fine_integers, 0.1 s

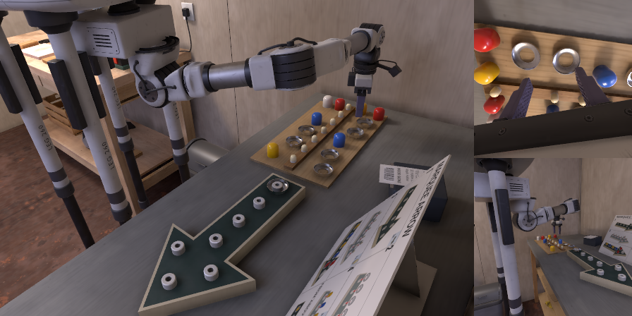R 697 377 95, 0 0 -100, 16 -99 0, 64. Base. Camera 831 -654 597, -42 72 -56, 89 46 -7
69654,37711,9456,-31305,-2553,31,6392,0,0,0

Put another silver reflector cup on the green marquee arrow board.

70849,41587,8159,-31275,-2274,-106,6392,1,0,0
